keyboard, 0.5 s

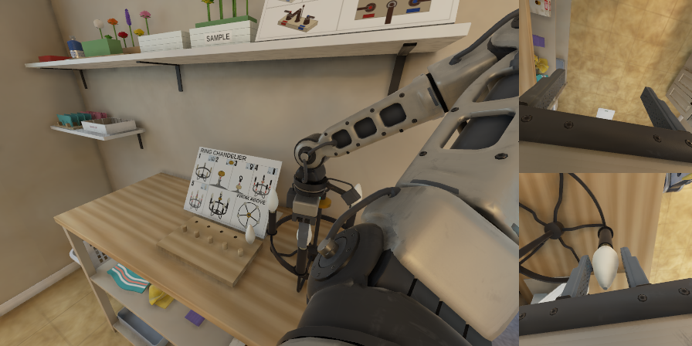R 106 334 389, 0 100 0, -34 0 -94, 43. L -347 60 17, 0 100 0, -47 0 -88, 110. Base. Head -62 24. Camera 1387, 0 41 91, 100 0 0

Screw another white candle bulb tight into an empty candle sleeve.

R> f1 q47
